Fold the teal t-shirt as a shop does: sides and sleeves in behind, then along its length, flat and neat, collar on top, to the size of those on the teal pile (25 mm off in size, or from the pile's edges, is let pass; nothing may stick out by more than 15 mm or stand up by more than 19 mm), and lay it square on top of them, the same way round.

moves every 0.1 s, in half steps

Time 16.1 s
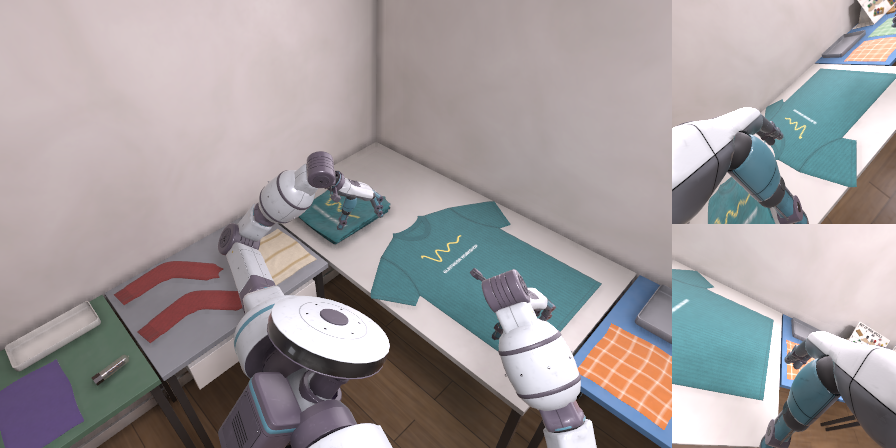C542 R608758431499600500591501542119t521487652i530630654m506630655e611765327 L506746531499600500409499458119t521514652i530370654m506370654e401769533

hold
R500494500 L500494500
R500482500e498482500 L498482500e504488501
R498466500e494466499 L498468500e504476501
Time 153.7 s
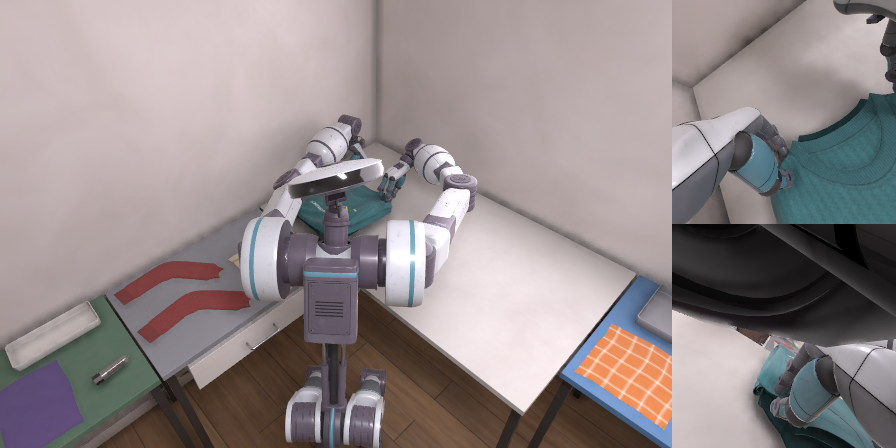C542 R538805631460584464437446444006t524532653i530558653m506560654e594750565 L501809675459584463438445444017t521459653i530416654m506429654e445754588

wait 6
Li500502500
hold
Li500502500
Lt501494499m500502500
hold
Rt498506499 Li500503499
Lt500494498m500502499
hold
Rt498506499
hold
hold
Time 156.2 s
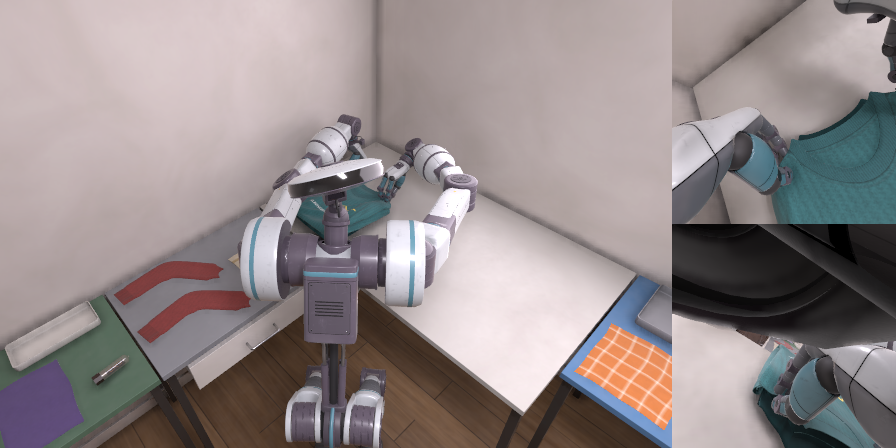C542 R537804631460584463437446444001t523537653i530557653m506559654e595750565 L501808675459584463438445444009t522453652i529418654m506431654e445754589

R498492500e502490500 L499492498
R500492500t500504499e502490500 L499490498
R500490500t500501500i500499500e502492500 L500488500
R500492500i500501500 L500490500
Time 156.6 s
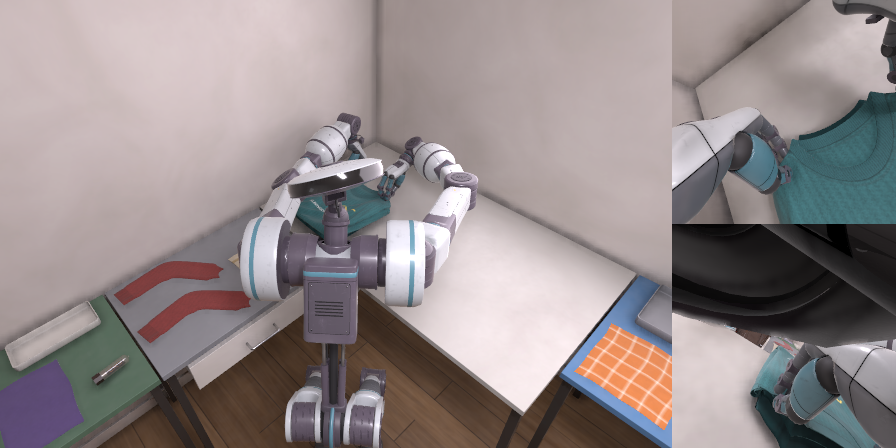C542 R537802631460584463437446444000t522538653i530558653m506559654e595748565 L500806675459584464438445444006t522452651i529419654m506432654e444754589

R498494500 L500494500
R498496500i500501500 L500496498t500502501i500499501
R500496500
L500498500
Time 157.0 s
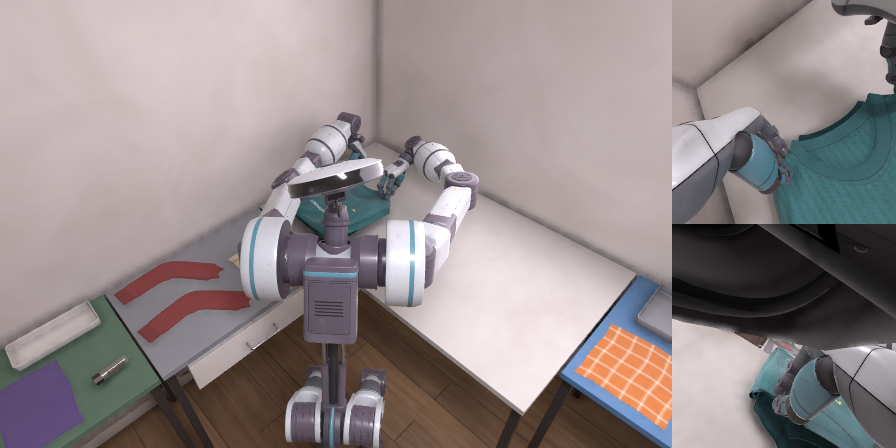C542 R537801631460584463437446444000t522537653i530556653m506559654e595748565 L501806675459584464438445444008t522453652i529418654m506432653e444753589

Lt500499500i500501500
Li500502499
Lt500500501i500503500m500501501
Lt500499501i500503500m500503501
Lt500498501i500503501m500504501
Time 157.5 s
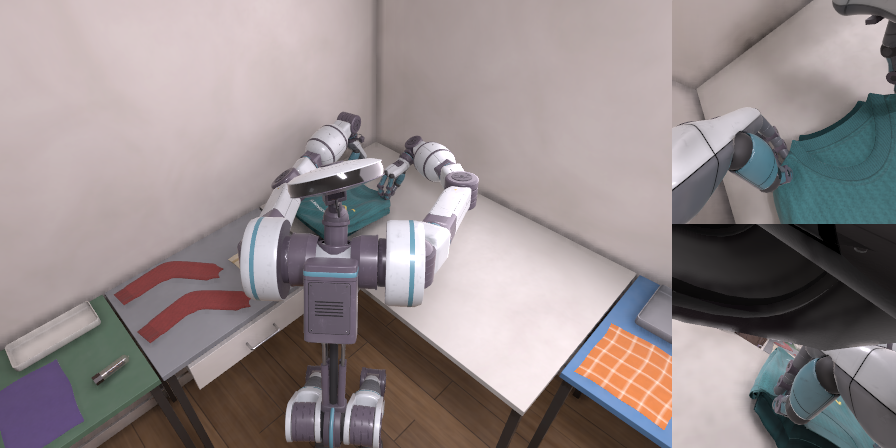C542 R537801631460584463437446444000t522537653i530556653m506559654e595748565 L501806675459584463438445444006t522453653i529421654m506433654e444753589

Lt500496500i500504500m500505500
Lt500496500i500505500m500505500
Lt500495500i500505500
Lt500494500i500505500
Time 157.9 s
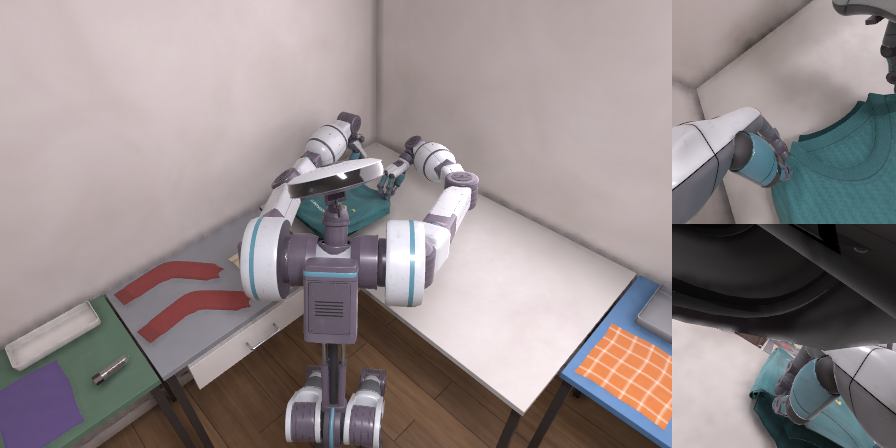C542 R537801631460584463437446444000t522537653i530556653m506559654e595748565 L501806675459584463438445444000t522450654i529426655m506437656e444753589

Li500505500
Li500506500
Lt499498499i500506500
Li501508499
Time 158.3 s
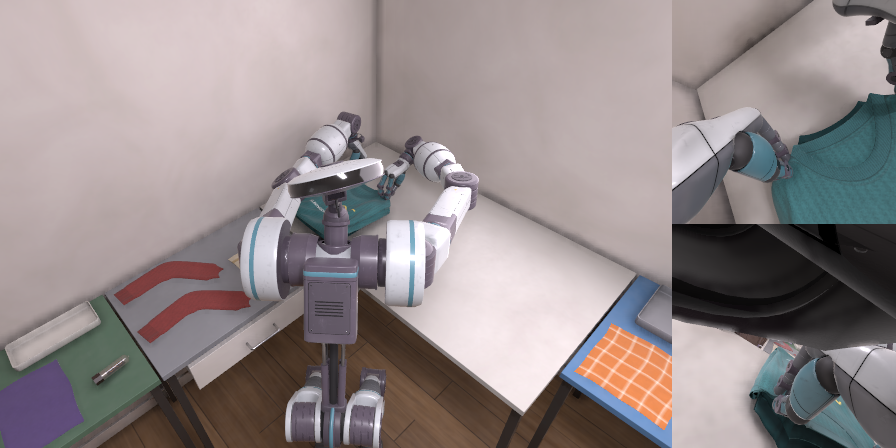C542 R537801631460584463437446444000t522537653i530556653m506559654e595748565 L501805675459584463438445444000t522449655i529430656m506437656e444753589

Li500509499
Lt500495498i500506498
Lt500490497i500506498m500503498
Lt501488496i500506497m500504498
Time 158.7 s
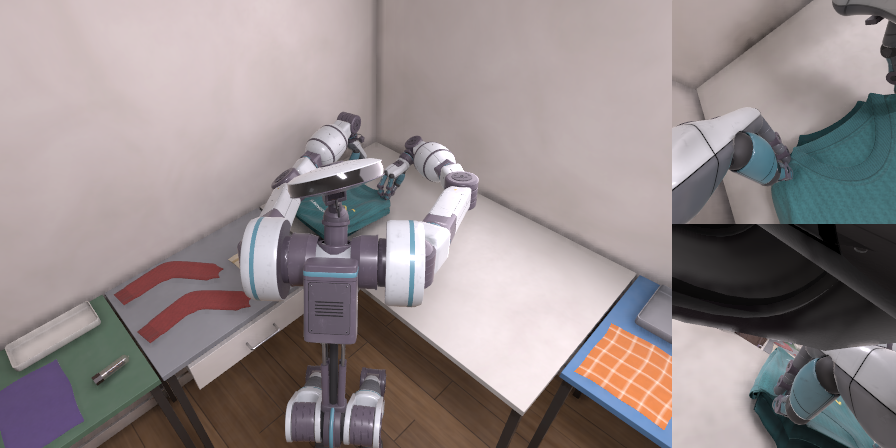C542 R537801631460584463437446444000t522537653i530556653m506559654e595748565 L501806675459584463438445444000t521451655i530433656m506438655e444753589

Lt500490498i500505498m500503499
hold
hold
Li499506498
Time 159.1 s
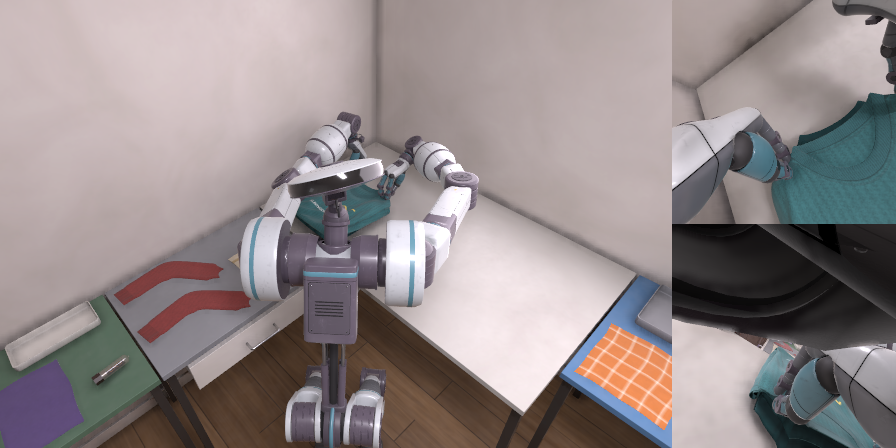C542 R537801631460584463437446444000t522537653i530556653m506559654e595748565 L501806675459584463438445444000t521450655i531432656m505437656e444753589

Ri500501501 Lt501491497
Rt500506498i500499499m500499499 Lt501487495i499509497m501505497
Rt501510497i500496498m500498498 Lt502483494i499511496m501506497
Rm500498499 Li499511496
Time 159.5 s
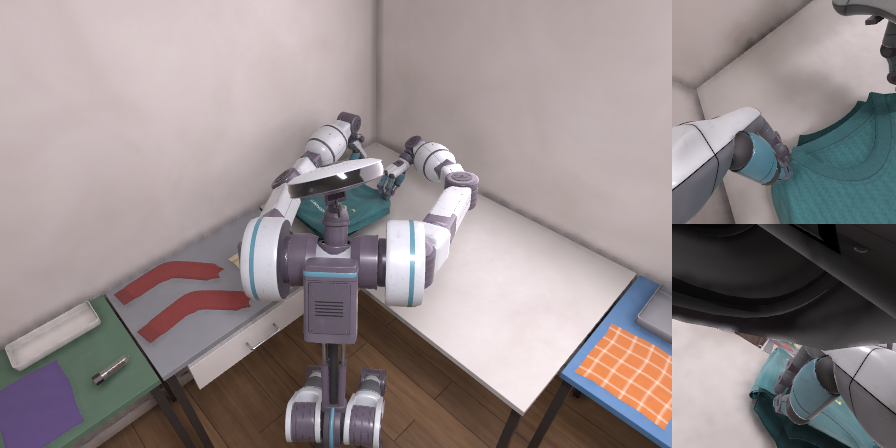C542 R537801631460584463437446444000t522539652i530558653m506557653e595748565 L501806675459584463438445444000t521450654i530432656m506438655e444753589

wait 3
R498498500 L498498500
R499494498502500500500 L497494497
R497490497502500499500 L495488497502500499500
R495484495503500497500 L493484494503500497500
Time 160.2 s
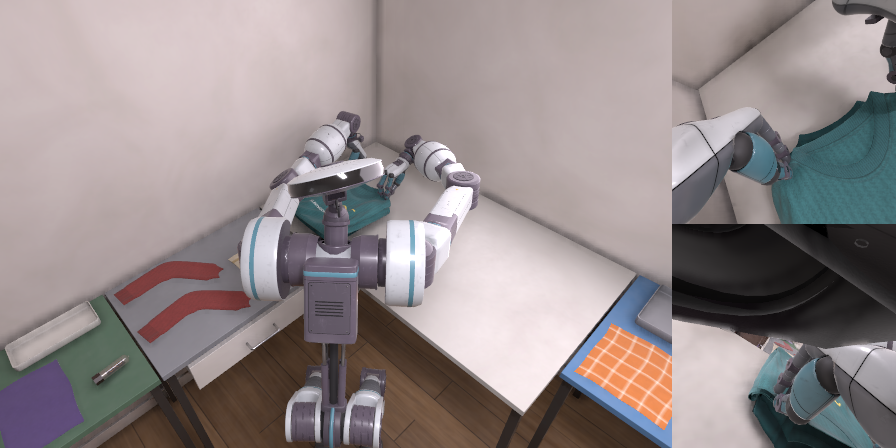C542 R537800631460584464437446444000t522539652i530558653m506557653e597747565 L500804675460584464438446444000t521450654i530432656m506438655e442754589

R491480494503500497500 L493480494503500495500e467502502
R492478492503500497500 L494478492503500495500
R494480492503500497500 L492474492503500497500t502482494i499512496
R494478492505500497500 L492476492503500497500i499511496
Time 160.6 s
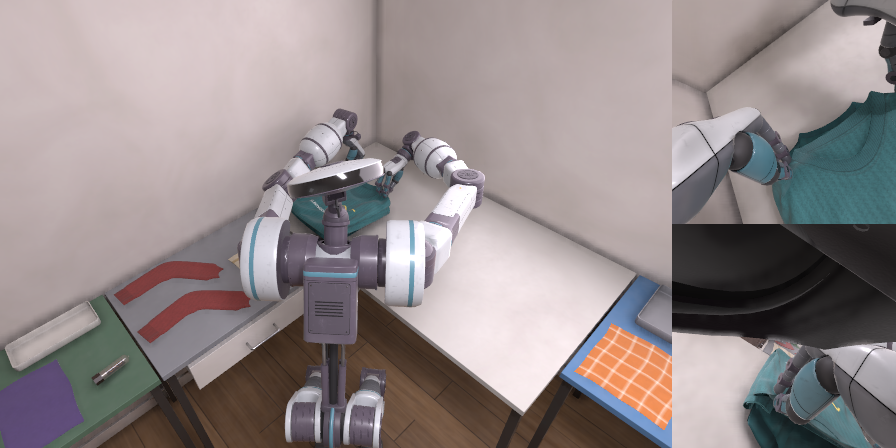C542 R535795629463587466436450442000t522540652i530558653m506557653e600744564 L499799673462586467436450442000t521450655i530432656m506438655e435755589

R493480494503500497500 L491478494503500497500
R493482494503500497500e512480495 L491480494503500497500
R495486497 L495484495501500496500
R497490497502500499500 L497490497
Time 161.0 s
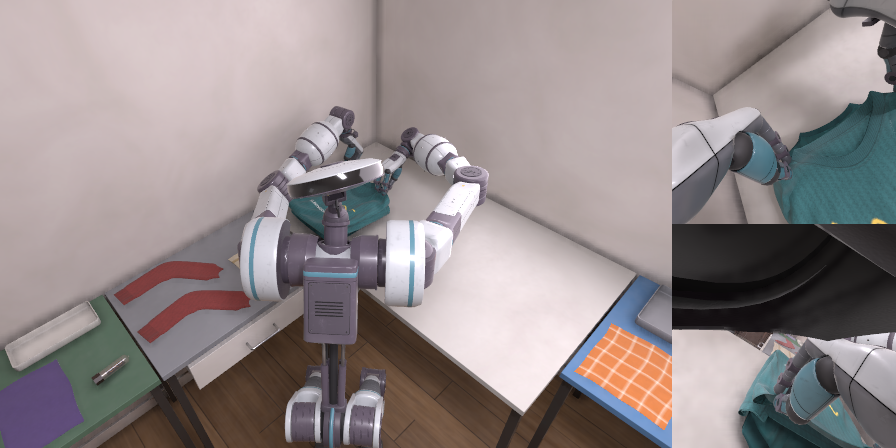C542 R534792628465588468435453441000t521540652i530558653m506557653e602741563 L497795672465588468434453441000t521450654i530432656m506438655e431755589

R499496498 L498496500
L500498500500500500500
R500500500
hold
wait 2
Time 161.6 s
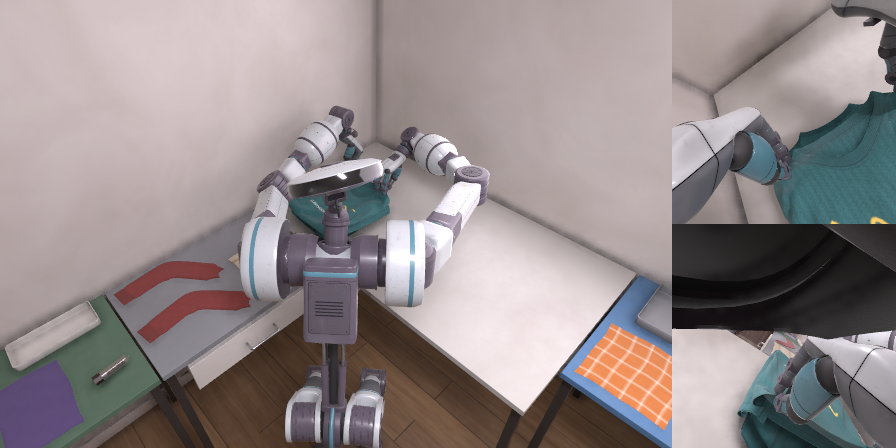C542 R534792628465588469434453441000t521540652i530558653m506557653e603741563 L497795672465588468434453441000t521450654i530432656m506438655e430755589

hold
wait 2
R499496498 L499496498502500499500
R495492495500500498500 L495492495
R492488492503500497500 L490488491503500497500
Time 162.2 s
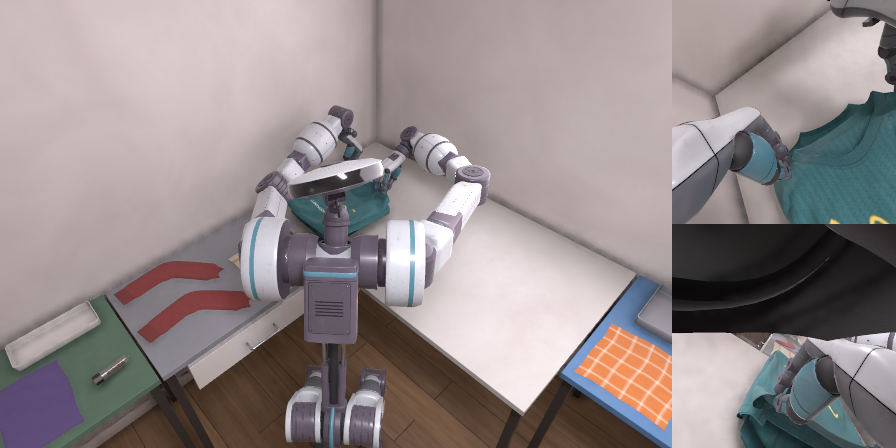C542 R533790627466589469434454441000t521540652i530558653m506557653e603740562 L497794671465589470434454441000t521450654i530432656m506438655e429756589

R488484491505500495500 L488486489503500497500
R486480488505500495500 L484482488503500495500
R483476485505500495500 L485476486503500495500
R482472483506502493500 L480470483506500493500t502481494i500512496
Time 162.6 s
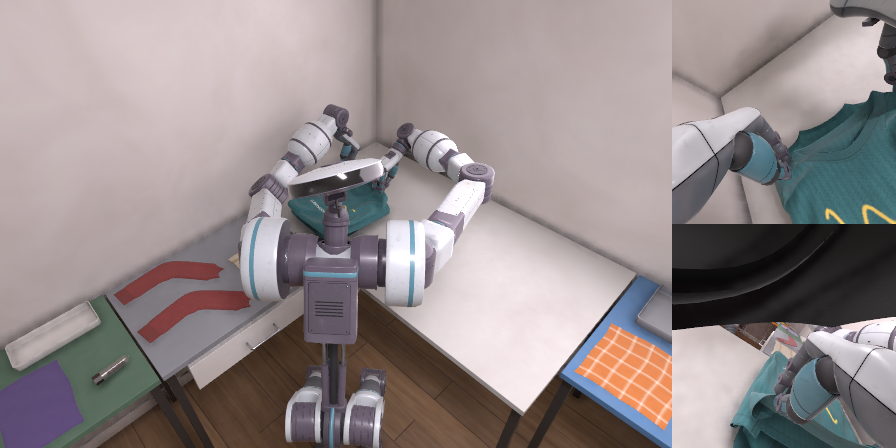C542 R530786625470591473432459439000t521540652i530558653m506557653e606737561 L494790669469591472432458439000t521450654i530432656m506438655e422758588

R478468480506500493500e517468488 L478468480506500491500t502483494i500511496
R477466478506500493500t501508498i499494498 L475466477506500491500t502481494i499512496
R477466478508500492500t501507498i499495498 L475468477506500493500t502479493i499513495m501507497
R477470478508500492500 L476468480506500493500t502481494i499512496m500506497
